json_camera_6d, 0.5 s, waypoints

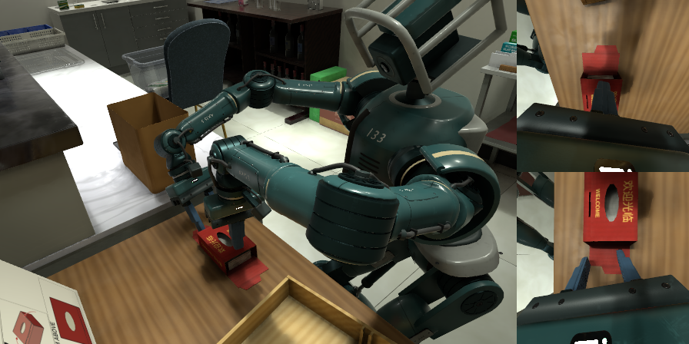R -118 119 884, 43 89 16, -65 43 -63, 49. L -43 146 756, 2 85 53, -90 25 -35, 0. Base. Camera 600, -6 -84 -54
{"right": {"position": [-0.118, 0.119, 0.884], "rotation": [0.626, -0.162, -0.763, -0.653, 0.427, -0.626], "gripper": 0.049}, "left": {"position": [-0.043, 0.146, 0.756], "rotation": [0.426, 0.474, -0.771, -0.904, 0.245, -0.349], "gripper": 0.000}, "base": [0.000, 0.000, 0.000]}

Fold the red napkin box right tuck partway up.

{"right": {"position": [-0.127, 0.116, 0.889], "rotation": [0.856, -0.195, -0.479, -0.337, 0.491, -0.803], "gripper": 0.000}, "left": {"position": [-0.039, 0.153, 0.749], "rotation": [0.061, 0.532, -0.845, -0.998, 0.060, -0.034], "gripper": 0.000}, "base": [0.000, 0.000, 0.000]}
